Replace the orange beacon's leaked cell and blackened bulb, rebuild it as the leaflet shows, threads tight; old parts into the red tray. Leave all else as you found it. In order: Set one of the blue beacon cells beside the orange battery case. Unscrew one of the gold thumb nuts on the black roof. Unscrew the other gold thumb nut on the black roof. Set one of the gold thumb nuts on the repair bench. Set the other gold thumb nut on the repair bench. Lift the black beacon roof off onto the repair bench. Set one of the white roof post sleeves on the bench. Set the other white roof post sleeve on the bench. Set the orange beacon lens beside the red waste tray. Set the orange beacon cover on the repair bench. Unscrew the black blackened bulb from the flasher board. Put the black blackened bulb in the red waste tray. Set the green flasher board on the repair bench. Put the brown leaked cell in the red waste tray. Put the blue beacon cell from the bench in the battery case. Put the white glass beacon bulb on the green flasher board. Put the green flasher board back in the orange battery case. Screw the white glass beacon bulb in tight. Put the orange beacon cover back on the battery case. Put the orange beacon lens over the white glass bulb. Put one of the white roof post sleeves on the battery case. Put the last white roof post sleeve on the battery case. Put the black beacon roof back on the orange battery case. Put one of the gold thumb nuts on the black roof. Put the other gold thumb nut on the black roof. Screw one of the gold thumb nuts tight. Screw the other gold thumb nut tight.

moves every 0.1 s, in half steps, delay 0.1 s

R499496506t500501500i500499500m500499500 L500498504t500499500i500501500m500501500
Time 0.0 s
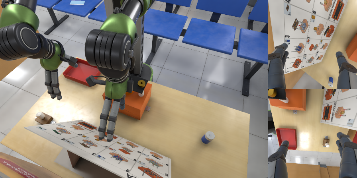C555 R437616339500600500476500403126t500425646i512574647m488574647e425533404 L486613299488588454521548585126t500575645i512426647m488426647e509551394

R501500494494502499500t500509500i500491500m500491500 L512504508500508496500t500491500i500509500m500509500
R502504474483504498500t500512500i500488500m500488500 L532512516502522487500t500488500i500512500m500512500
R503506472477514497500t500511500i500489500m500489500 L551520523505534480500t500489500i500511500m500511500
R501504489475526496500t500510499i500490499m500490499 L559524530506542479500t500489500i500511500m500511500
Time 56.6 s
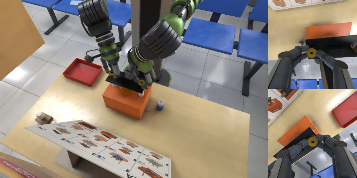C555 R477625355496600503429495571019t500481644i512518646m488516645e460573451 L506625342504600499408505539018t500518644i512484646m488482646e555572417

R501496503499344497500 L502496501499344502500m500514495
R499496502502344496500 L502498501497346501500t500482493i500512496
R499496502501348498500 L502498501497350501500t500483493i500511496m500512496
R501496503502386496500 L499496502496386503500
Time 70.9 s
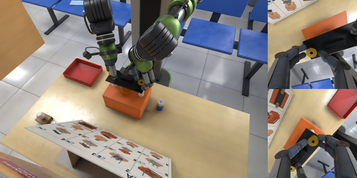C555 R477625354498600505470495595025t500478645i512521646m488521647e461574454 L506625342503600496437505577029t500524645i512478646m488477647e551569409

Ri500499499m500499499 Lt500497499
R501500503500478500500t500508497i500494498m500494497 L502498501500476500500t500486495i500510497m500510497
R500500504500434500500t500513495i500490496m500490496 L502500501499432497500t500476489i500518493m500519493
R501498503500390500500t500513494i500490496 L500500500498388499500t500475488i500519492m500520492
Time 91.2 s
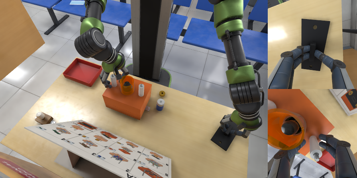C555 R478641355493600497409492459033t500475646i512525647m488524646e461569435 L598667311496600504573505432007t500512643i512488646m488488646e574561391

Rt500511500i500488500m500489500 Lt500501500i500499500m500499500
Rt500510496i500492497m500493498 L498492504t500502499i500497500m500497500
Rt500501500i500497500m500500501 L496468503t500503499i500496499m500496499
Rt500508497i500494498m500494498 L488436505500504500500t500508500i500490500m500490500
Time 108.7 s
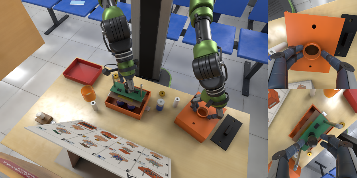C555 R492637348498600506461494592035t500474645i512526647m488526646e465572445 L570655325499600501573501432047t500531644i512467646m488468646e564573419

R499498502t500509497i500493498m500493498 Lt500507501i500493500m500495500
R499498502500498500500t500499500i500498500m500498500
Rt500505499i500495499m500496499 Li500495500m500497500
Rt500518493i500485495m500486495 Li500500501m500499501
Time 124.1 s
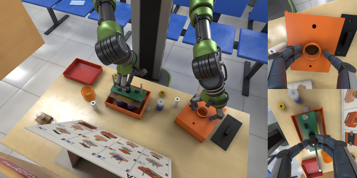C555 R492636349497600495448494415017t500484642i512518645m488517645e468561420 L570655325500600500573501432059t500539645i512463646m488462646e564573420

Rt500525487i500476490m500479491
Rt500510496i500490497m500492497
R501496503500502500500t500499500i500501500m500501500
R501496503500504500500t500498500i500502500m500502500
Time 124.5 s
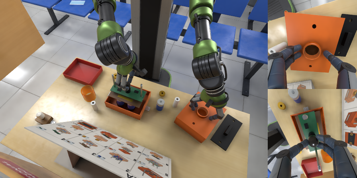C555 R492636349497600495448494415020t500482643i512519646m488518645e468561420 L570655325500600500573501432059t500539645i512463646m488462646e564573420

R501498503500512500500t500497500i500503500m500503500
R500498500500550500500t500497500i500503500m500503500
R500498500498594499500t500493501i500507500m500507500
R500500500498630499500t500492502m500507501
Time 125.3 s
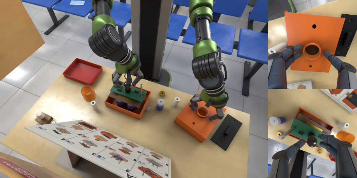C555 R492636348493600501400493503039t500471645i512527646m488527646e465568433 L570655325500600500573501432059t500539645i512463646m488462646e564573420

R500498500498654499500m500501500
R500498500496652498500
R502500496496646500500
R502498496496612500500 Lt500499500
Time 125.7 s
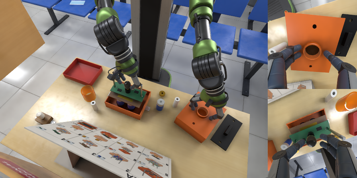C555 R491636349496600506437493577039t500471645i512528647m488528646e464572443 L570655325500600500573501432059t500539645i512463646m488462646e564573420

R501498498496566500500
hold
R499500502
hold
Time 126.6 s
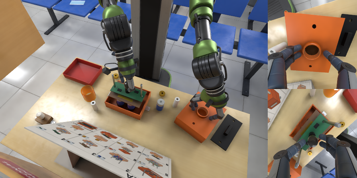C555 R492636348498600505461494592031t500476646i512524647m488524647e465572445 L570655325500600500573501432059t500538646i512463646m488462646e564573420

R499500502500496500500t500505500i500495500m500494500
R499500502500486500500i500496501
R500500504502452501500t500504499i500496499m500496499
R500500504502412501500t500516493i500488495m500488495
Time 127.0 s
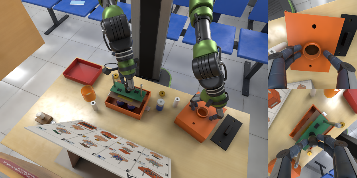C555 R492636348497600505457494590022t500480646i512519647m488519647e465572445 L570654325500600500573500432059t500538646i512463646m488462646e564573420

R500500504500376500500t500520491i500485494m500485494 Lt500501499
R502498501499358497500t500518492i500487495m500486495
R502498501499348497500t500520491i500484494m500483494
R501496503501346498500t500521491
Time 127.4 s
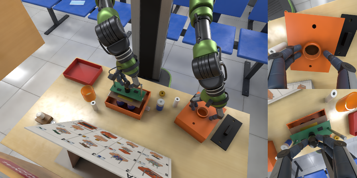C555 R492636348493600502407493536018t500482644i512517646m488518646e464570438 L570655325500600500573501432059t500539645i512463646m488462646e564573420

R501496503501344498500m500482494
R500496504502344496500i500484494m500482493
R500496504504344497500
R500496504503348499500 Lt500500501
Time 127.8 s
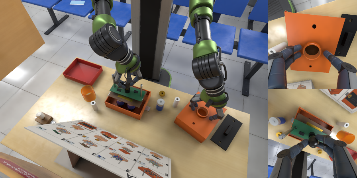C555 R492636348494600496413493452018t500482644i512517646m488518646e466565427 L570655325500600500573501432059t500539645i512463646m488462646e564573420

R500496504503384499500
R500496504503430499500t500520491m500483493
hold
hold
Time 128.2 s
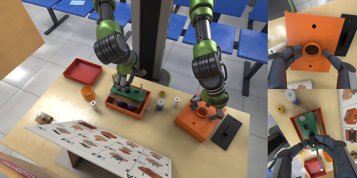C555 R492636349497600495446494416018t500482644i512517646m488518646e468561420 L570655325500600500573501432059t500538646i512463646m488462646e564573420

hold
hold
Rt500512496i500491497m500490497
R499498502500502500500t500502500i500498500m500498500
R499498502500504500500t500499500i500501500m500501500
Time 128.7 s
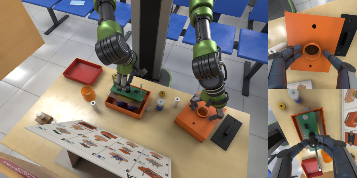C555 R492636349497600495448494415018t500482644i512517646m488518646e468561420 L570655325500600500573500432059t500538646i512463646m488462646e564573420

R499498502500514500500t500498500i500502500m500502500 Lt500501500
R499498502500554500500t500497499i500504499m500503499
R500498500500598500500t500494500i500507500m500506500
R502498501500634500500t500491500i500509500m500508500
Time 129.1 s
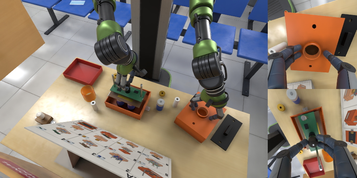C555 R492636348496600496435494424024t500479644i512520646m488521646e467563422 L570655325500600500573501432059t500538646i512463646m488462646e564573420

R501498503500648500500t500493501 Lt500501500
R501498503498654499500m500504500
R501498503498654499500
R500498500496654498500
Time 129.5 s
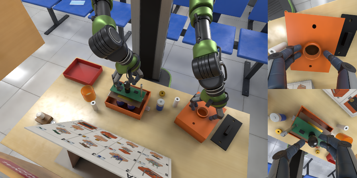C555 R492636348493600500400493495039t500471645i512528646m488528646e465568434 L570655325500600500573501432059t500539646i512463646m488462646e564573420

R500498500496654498500
R500498500496650498500
R501500498496644500500
R502498496496608500500
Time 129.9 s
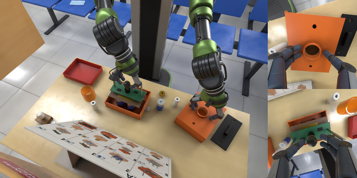C555 R491636349496600506431493572040t500471645i512528646m488528646e464572443 L570655325500600500573501432059t500539646i512463646m488462646e564573420

hold
hold
hold
hold
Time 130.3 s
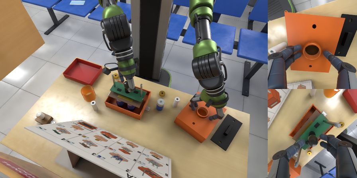C555 R492636348498600505461494592040t500471645i512528646m488528646e465572445 L570655325500600500573501432059t500539645i512463646m488462646e564573420

hold
Rt500506500i500494500m500494500
Ri500495500m500495500
Rt500510497i500493498m500492498
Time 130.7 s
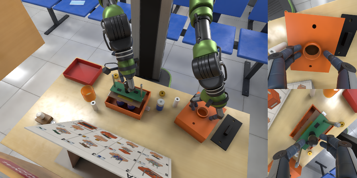C555 R492636348498600505461494592031t500476645i512524646m488524646e465572445 L570655325500600500573501432059t500539645i512463646m488462646e564573420

R498500504500498500500t500502500i500498500m500498500
R498500504500496500500t500504501i500497501m500496501
R498500504500488500500
R499500502500452500500t500503501i500497501m500496501
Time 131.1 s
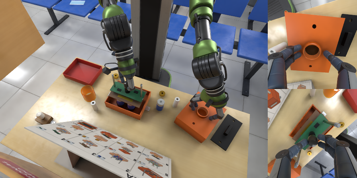C555 R492636348497600505458494590023t500480646i512521647m488520647e465572445 L570655325500600500573501432059t500539645i512463646m488462646e564573420

R501500503500410500500t500504499i500498499m500497499
R501498503500376500500t500513494i500490496m500490496
R501498503501358498500t500520491i500485495m500485494
R501498503501350498500t500518492i500487496
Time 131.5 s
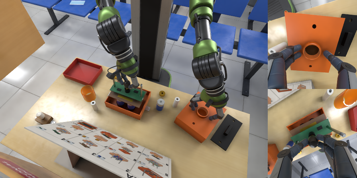C555 R492636349493600503411493546018t500483644i512517645m488519646e464571441 L570655325500600500573501432059t500539645i512463646m488462646e564573420

R501496503501346498500t500520491i500486495m500484494
R501496503501344498500
R501496503502344496500
R500496504504344497500
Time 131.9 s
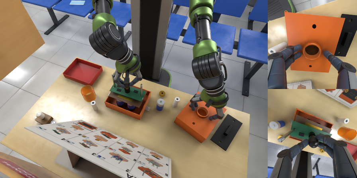C555 R492636348493600497404492472018t500483644i512517646m488519646e465567430 L570655325500600500573501432059t500539645i512463646m488462646e564573420

R500496504504348497500
R500496504503384499500
R500496504503430499500
R500496504t500518492i500487495
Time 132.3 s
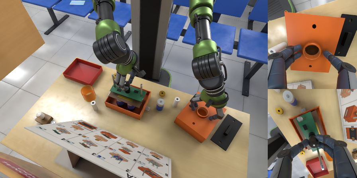C555 R492636349497600495444494417018t500483644i512517646m488519646e468561421 L570655325500600500573501432059t500538645i512463646m488462646e564573420

Rt500513495i500491497m500488496
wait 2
Rt500508497i500494498m500493498
R499498502500502500500t500501500i500499500m500499500
R499498502500504500500t500499500i500501500m500501500
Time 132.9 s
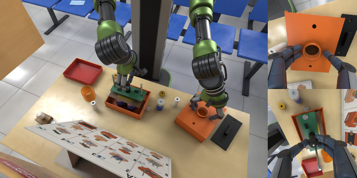C555 R492636349497600495448494415019t500482645i512518646m488519646e468561420 L570655325500600500573501432059t500539645i512463646m488462646e564573420

R499498502500514500500t500498500i500502500m500502500
R499498502500554500500t500497500i500504500m500503500
R500498500500598500500t500494500i500507500m500506500
R500498500500634500500t500492500i500507500m500507500
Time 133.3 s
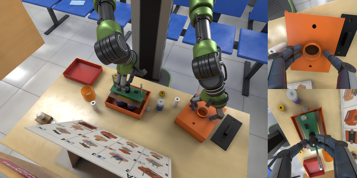C555 R492636348495600496429494430027t500478645i512522646m488522647e467563422 L570655325500600500573501432059t500539645i512463646m488462646e564573420

R501498503498648499500i500506500
R501498503498654499500
R501498503498654499500t500498501
R500498500498654499500
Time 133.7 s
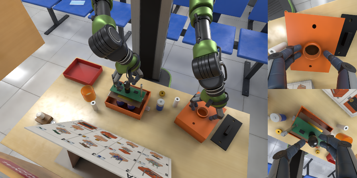C555 R492636348493600501400493506039t500472645i512527646m488528647e465568434 L570655325500600500573501432059t500539645i512463646m488462646e564573420

R500498500496654498500
R500498500496650498500
R501498498496644500500t500499500
R502498496496606500500
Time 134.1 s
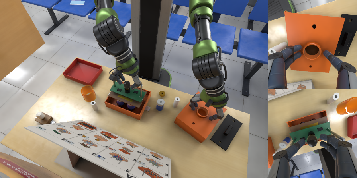C555 R492636349495600506431493572039t500471646i512528646m488528647e465572443 L570655325500600500573501432059t500539645i512463646m488462646e564573420

R503498499496562500500i500500501
Lt500499500
hold
hold
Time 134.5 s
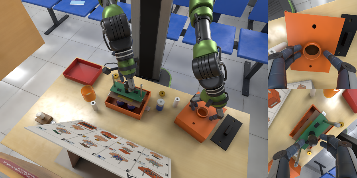C555 R492635348498600505462494592040t500471646i512528647m488528647e465572445 L570655325500600500573501432059t500539645i512463646m488462646e564573420

hold
Rt500507500i500493500m500493500
R497500501t500504500i500498500m500498500
Rt500512497i500491498m500491498
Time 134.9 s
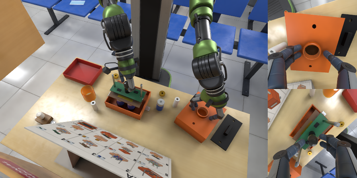C555 R492636348498600505462494592033t500475646i512524647m488525647e465572445 L570655325500600500573501432059t500539645i512463646m488462646e564573420

R497498501500498500500t500504500i500496500m500497500
R499498502500496500500t500505500i500495500m500495500
R499500502500486500500t500502501i500496501m500497501
R500500504500452500500i500496500m500496500 Lt500500501
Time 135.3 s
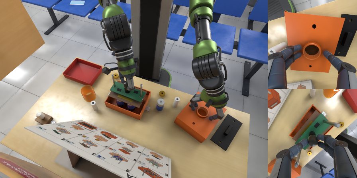C555 R492636348497600505458494590022t500480646i512520647m488520647e465572445 L570655325500600500573501432059t500539645i512463646m488462646e564573420

R500500504500412500500t500511496i500491497m500492498
R500500504500376500500t500521490i500483493m500485494
R501498503500358500500t500524488i500482492m500484493
R502498501501348498500t500524489i500482493m500483493
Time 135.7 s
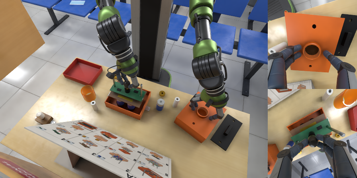C555 R492636349493600503411492546018t500483644i512518646m488518646e464571441 L570654325500600500573500432058t500538646i512463646m488462646e564573420

R501498503501344498500t500522490m500484494 Lt500501499
R501498503502344496500t500521491
R500496504502344496500i500483493
R500496504504344497500
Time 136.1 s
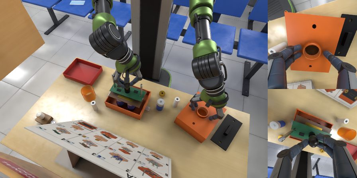C555 R492636348493600497404493472018t500483644i512518646m488518646e465567430 L570655325500600500573501432059t500539645i512463646m488462646e564573420

R500496504503348499500
R500496504503384499500
R500496504503430499500t500520491
Rm500485494
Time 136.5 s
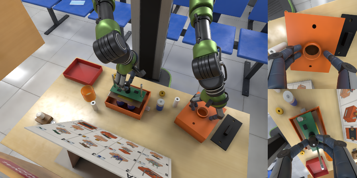C555 R492636349497600494446494416018t500483644i512518646m488518646e468562421 L570655325500600501573501432059t500539645i512462646m488462646e564573420

Ri500483494 Lt500500501
R498498504502498501500
hold
hold
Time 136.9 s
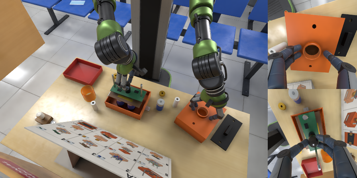C555 R492636349497600495448494415018t500483644i512518646m488518646e468561420 L570655325500600500573501432059t500539646i512462646m488462646e564573420

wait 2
Rt500512496i500489497m500490497
R501496503500502500500t500502500i500498500m500498500
R501496503500504500500t500499500i500501500m500501500
R501498503500514500500t500498500i500502500m500502500
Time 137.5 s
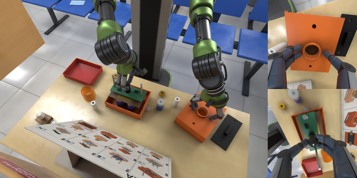C555 R492635349497600495447494415020t500482645i512519647m488519646e468561420 L570655325500600500573500432059t500538646i512462646m488462646e564573420

R499498502500554500500t500497499i500504499m500503499
R500498500499598502500t500494500i500507500m500506500
R500498500498634499500t500491500i500509500m500508500 Lt500501500
R499500502498648499500t500493501i500506500m500506501
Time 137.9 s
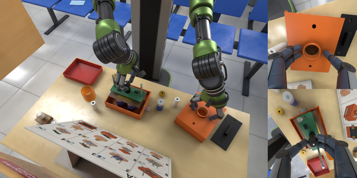C555 R492635348494600497417493445032t500476645i512525647m488524646e466564425 L570655325500600500573500432059t500538646i512462646m488462646e564573420

R501500503499654497500
R499498502498654499500
R500498500498654499500
R500498500496654498500
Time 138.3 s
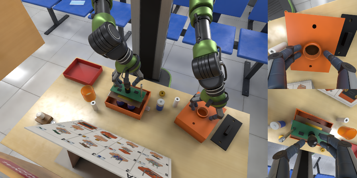C555 R492635348493600503404492527039t500471645i512528646m488528647e464569437 L570655325500600500573501432059t500539646i512462646m488462646e564573420

R500498500496650498500
R501498498496644500500
R501496498496606500500
R503498499496562500500
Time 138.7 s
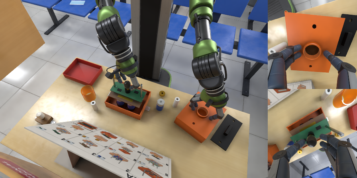C555 R492635348497600506452493587039t500471645i512528646m488528647e465572444 L570655325500600500573501432059t500539646i512462646m488462646e564573420

hold
hold
hold
R499498502
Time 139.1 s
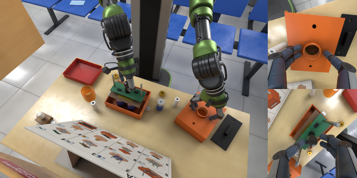C555 R492635348498600505462494592039t500471645i512528646m488528647e465572445 L570655325500600500573501432059t500539646i512462646m488462646e564573420

Rt500506500i500494500m500493500
Rt500504500i500498500m500498500
Rt500514496i500489498m500489497
Rt500504500i500496500m500495500
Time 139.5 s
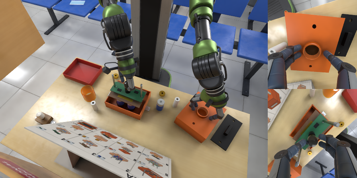C555 R492635348497600505462494592029t500477645i512524646m488523647e465572445 L570655325500600500573501432059t500539646i512462646m488462646e564573420

R499500502500498500500t500503501i500496500m500495500
R499500502500494500500t500497502i500501501m500501501
R499500502500478500500t500514494i500489496m500489496
R498500504500438500500t500528485i500477491m500478491
